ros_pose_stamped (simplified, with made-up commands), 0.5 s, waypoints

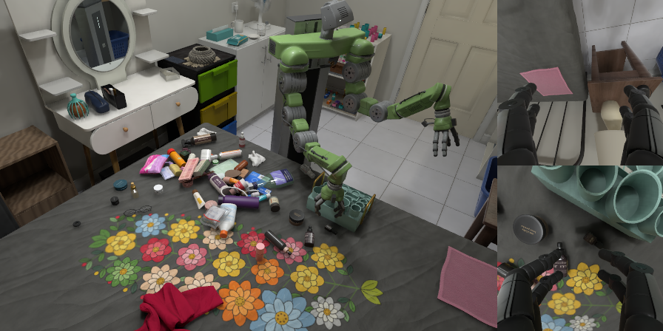R 604 -272 135, 0 0 -100, 53 85 0, 55, tips 19 -36 146, 18 36 147, -18 36 146, -18 -36 146. L 646 297 352, 49 9 -87, -29 95 -7, 126, tips 18 74 147, 18 -74 147, -18 -74 147, -18 74 147. Base. Camera 1354 -1029 1163, -71 34 -62, 41 91 3
right_pose: {position: {x: 0.6039, y: -0.2720, z: 0.1346}, orientation: {x: -0.277, y: -0.961, z: -0.001, w: 0.002}}
right_gripper: {position: 0.0555}
right_thumb: {thumb_x: 0.0185, thumb_y: -0.0359, thumb_z: 0.1465}
right_index: {index_x: 0.0184, index_y: 0.0356, index_z: 0.1465}
right_middle: {middle_x: -0.0184, middle_y: 0.0360, middle_z: 0.1464}
right_ring: {ring_x: -0.0184, ring_y: -0.0362, ring_z: 0.1461}
left_pose: {position: {x: 0.6459, y: 0.2971, z: 0.3522}, orientation: {x: -0.151, y: 0.955, z: 0.005, w: 0.256}}
left_gripper: {position: 0.1261}
left_thumb: {thumb_x: 0.0184, thumb_y: 0.0740, thumb_z: 0.1466}
left_index: {index_x: 0.0184, index_y: -0.0741, index_z: 0.1465}
left_middle: {middle_x: -0.0184, middle_y: -0.0741, middle_z: 0.1465}
left_ring: {ring_x: -0.0184, ring_y: 0.0740, ring_z: 0.1466}
base: {forward: 0.0000, left: 0.0000, turn_left: 0.000}

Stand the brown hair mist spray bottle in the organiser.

right_pose: {position: {x: 0.6043, y: -0.3471, z: 0.0995}, orientation: {x: -0.282, y: -0.960, z: -0.001, w: 0.002}}
right_gripper: {position: 0.0561}
right_thumb: {thumb_x: 0.0185, thumb_y: -0.0365, thumb_z: 0.1465}
right_index: {index_x: 0.0184, index_y: 0.0357, index_z: 0.1465}
right_middle: {middle_x: -0.0184, middle_y: 0.0364, middle_z: 0.1465}
right_ring: {ring_x: -0.0184, ring_y: -0.0366, ring_z: 0.1461}
left_pose: {position: {x: 0.6459, y: 0.2967, z: 0.3522}, orientation: {x: -0.151, y: 0.955, z: 0.005, w: 0.256}}
base: {forward: 0.0000, left: 0.0002, turn_left: 0.000}
